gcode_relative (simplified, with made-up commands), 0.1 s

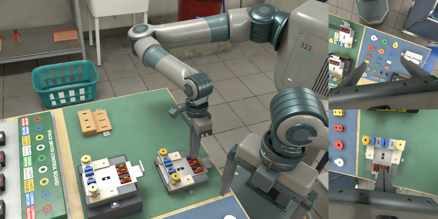R 477 -186 63, 8 15 -99, -44 -88 -17, 1. L 682 92 294, 0 0 -100, 0 100 0, 128. Base. Camera 1069 154 845, -58 -48 -66, -67 74 5

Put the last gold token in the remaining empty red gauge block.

T1 G91 G1 X0.3 Y-0.2 Z-1.1 A0.0 B0.0 C0.0 S0.0
